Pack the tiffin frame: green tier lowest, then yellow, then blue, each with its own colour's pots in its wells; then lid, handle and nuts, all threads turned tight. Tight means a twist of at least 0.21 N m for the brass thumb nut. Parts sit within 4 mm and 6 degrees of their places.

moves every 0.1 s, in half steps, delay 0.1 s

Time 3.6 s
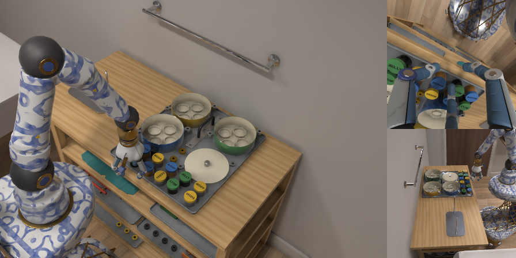C545 R466757452500600500423500564051t500466647i529517646m471517646e426627429

B531451497
B527457497
B523463497
B518470498
B513479499
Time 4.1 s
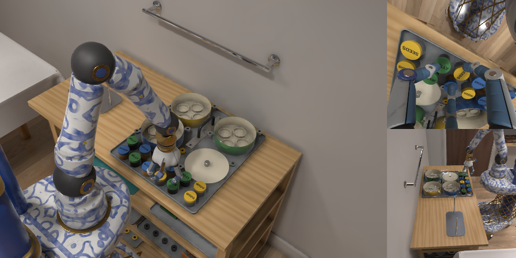C545 R492757448500600500423500564051t500466647i529517646m471517646e452627426

B508488500
hold
hold
hold
hold
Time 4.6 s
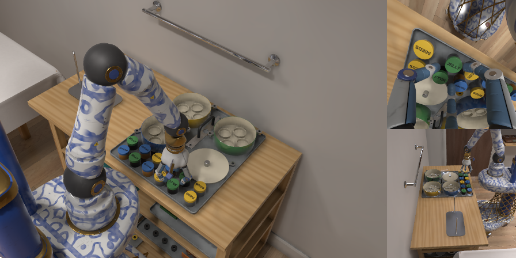C545 R496757447500600500423500564051t500466647i529517646m471517646e456627426

hold
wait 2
R498508499
R496518498
R494532499
R492540498
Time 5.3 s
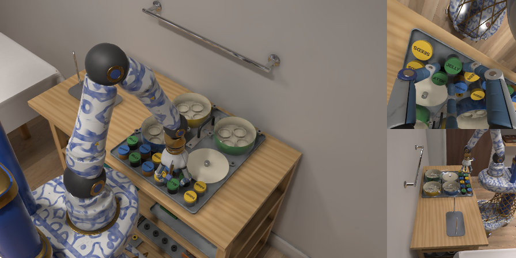C545 R495760447500600500423500564051t500466647i529517646m471517646e458628428

R495536497
R498524499
R500510500
hold
hold
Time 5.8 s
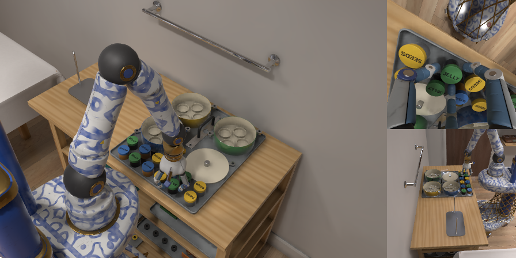C545 R494766447500600500423500564051t500466647i529517646m471517646e462630431

Rt500503500i498499500m502499500
R500500500t500509500i493496500m507496500
Rt500502500i498499500m502499500
Rt500506498i492496498m508496498
Rt500501500i497498500m501500500
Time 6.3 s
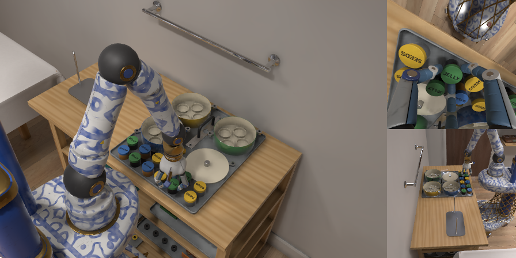C545 R494766447500600500423500564040t500472646i524514646m476514646e462630431

Rt500500501i499500500m499500500
Rt500504499i496498498m505497498
Rt500509497i490494496m511493496
R500498500t500512495i486492494m516491494
R500484500
R500464500m514492494
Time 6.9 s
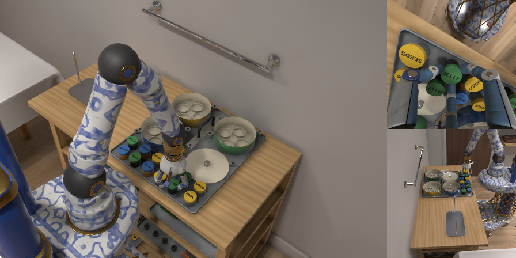C545 R494765447500600500424500564037t500474646i523513646m477514646e461630430

R503432504
R508406511499500502500
R525410534501500503500
R546432558503500504500
R565464582
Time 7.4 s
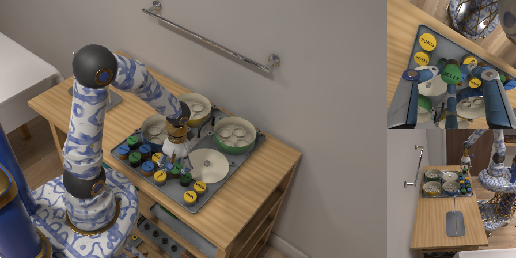C545 R499745454499600501423499564037t500474646i523513646m477514646e452625422

R576492597503498504500
R579506603503498504500
R579510603504500505500
R579510603505500503500e561556573
R581512604505498503500e559564572
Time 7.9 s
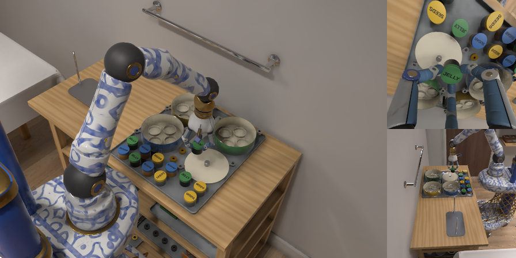C545 R520745481495600502423495564037t500474646i523513646m477514646e468636441

R580512606
R581512604506500501500
R579512603506500501500
R576518599505500503500
R563542581
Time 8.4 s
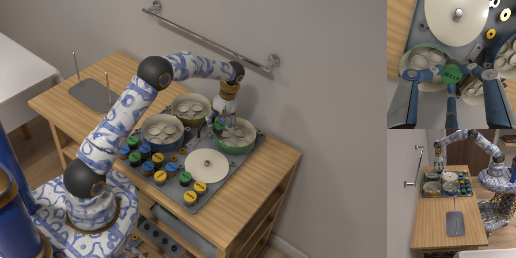C545 R540748508491600504423491563037t500474646i523513646m477514646e485661458

R546564558504500500500
R524560531
R510546512
R504524502503500499500
R502508501
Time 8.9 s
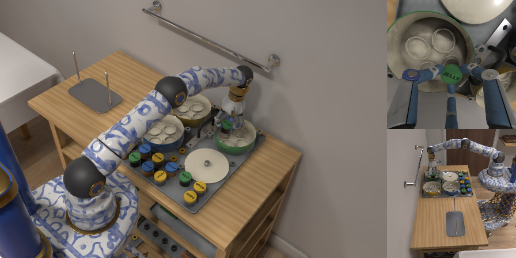C545 R546761517491599506423489563037t500474646i523513646m477514646e492677462

hold
hold
hold
R500508500
R499518502i486494494
R499522502
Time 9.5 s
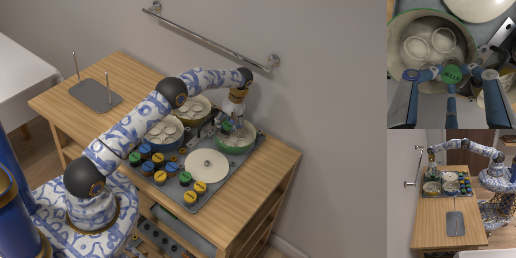C545 R546763517491599506423489563037t500474646i523513646m477514646e492678462

R499520502
hold
R500502500
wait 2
Rt500505498i493496497m508496497
Rt500500501i499500500m501500500
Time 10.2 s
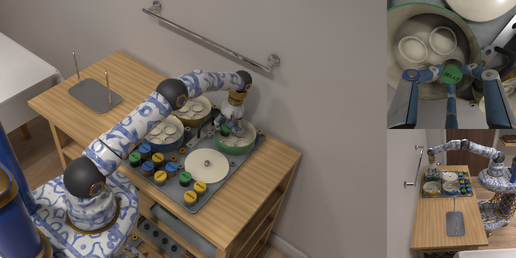C545 R546766517491599506423489563038t500474646i523514646m476514646e493679463

Rt500499500i501500500m499500500
Rt500498500i501501500m499500500
Rt500498500i501501500m498500500
Rt500497500i502501500m498501500
R500500500t500497500i503501500m497502500
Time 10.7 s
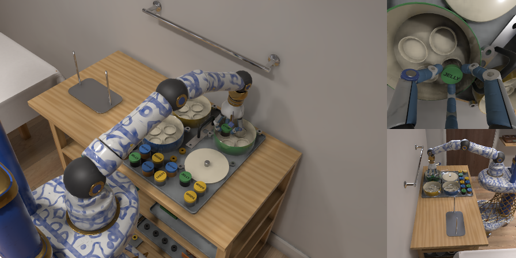C545 R546766517491599506423489563043t500471646i525515646m474515646e493679463

Ri502501500m498501500
Rt500498500i502501500
Rm498501500
R500492500
R500478500
R492462489500502500500t500499500
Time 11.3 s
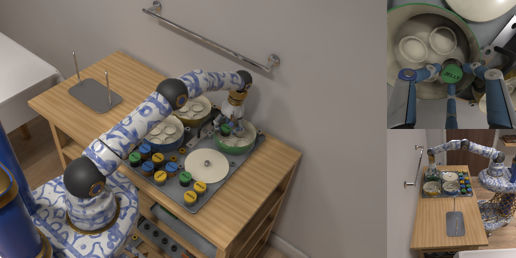C545 R546764517491599506423489563049t500468646i528517646m471517646e492678462

R481452472498506499500i501500500
R467458451498512499500
R452480429496518498500t500499500e450408476
R443498415495522497500
R439504411494522499500
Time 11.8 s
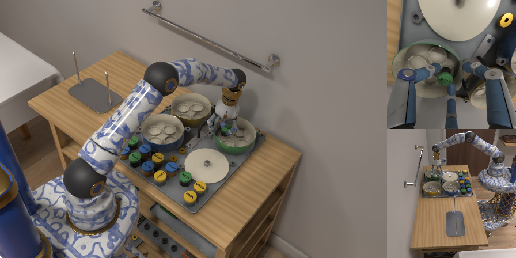C545 R536757502494600506432491572051t500467646i529517646m471517646e482656456

R440506412494522499500
R440508412494522499500
R439508414494522499500
R440506412494522499500
R440506412495522497500
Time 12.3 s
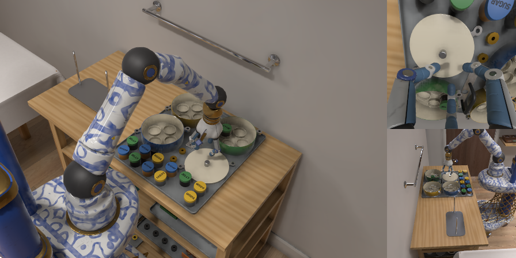C545 R521759479497600503448496585051t500466646i529517646m471517646e471641446

R440508412496522498500e461462468
R442508417496522500500
R446506422496520500500
R459508440496516500500
R476512465496510498500
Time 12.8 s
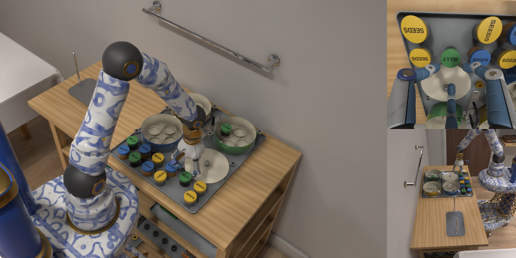C545 R507760458499600501464499593051t500466646i529517646m471517646e462632437

R491512484
hold
R500500500499500502500
hold
R500500500
